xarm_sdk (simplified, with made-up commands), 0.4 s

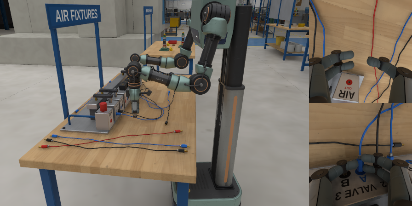R 486 -187 34, 1 25 -97, 14 96 25, 5, tips 0 -12 129, 12 9 131, -12 11 131. L 456 300 81, 0 0 -100, -4 100 0, 23, tips 0 21 129, 12 -20 130, -12 -20 131. Base. Camera 375 1413 584, -1 -93 -37, -100 2 -1
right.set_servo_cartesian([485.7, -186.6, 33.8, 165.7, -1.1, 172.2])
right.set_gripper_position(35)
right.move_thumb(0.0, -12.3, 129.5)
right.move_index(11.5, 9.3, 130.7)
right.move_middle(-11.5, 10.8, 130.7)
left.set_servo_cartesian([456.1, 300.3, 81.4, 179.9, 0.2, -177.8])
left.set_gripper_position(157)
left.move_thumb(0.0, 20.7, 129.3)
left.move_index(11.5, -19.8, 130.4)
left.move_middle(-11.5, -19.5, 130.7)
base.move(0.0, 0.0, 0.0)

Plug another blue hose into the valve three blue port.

right.set_servo_cartesian([507.2, -190.5, 37.9, 165.8, 0.0, 172.0])
right.set_gripper_position(0)
right.move_thumb(0.0, 10.8, 110.0)
right.move_index(11.5, -10.2, 117.1)
right.move_middle(-11.5, -10.2, 116.4)
left.set_servo_cartesian([456.7, 300.3, 80.9, 179.9, 0.1, -177.8])
left.set_gripper_position(155)
left.move_index(11.5, -20.3, 130.7)
left.move_middle(-11.5, -20.1, 130.9)
base.move(0.1, 0.0, 0.0)
